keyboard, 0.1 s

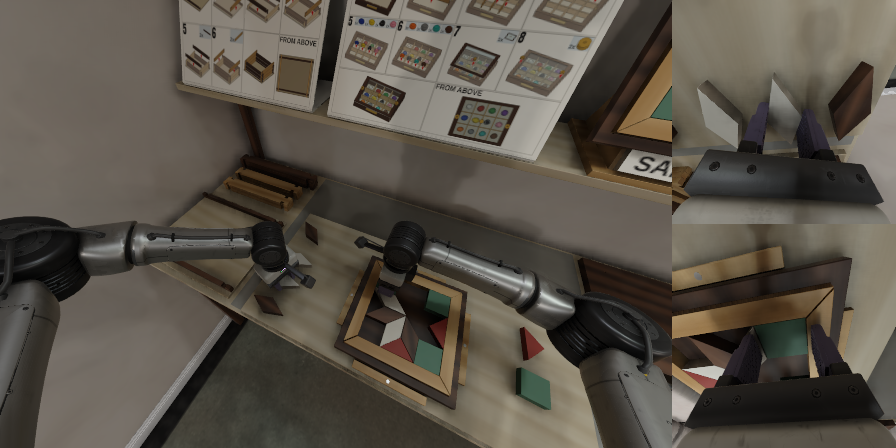R 144 564 264, 0 100 0, 42 0 91, 62. L -148 578 274, 0 100 0, -68 0 -74, 37. Base. Head 5 51. Camera 618, 0 78 63, 100 0 0

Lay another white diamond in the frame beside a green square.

R> d1 r4 L> r5 x9
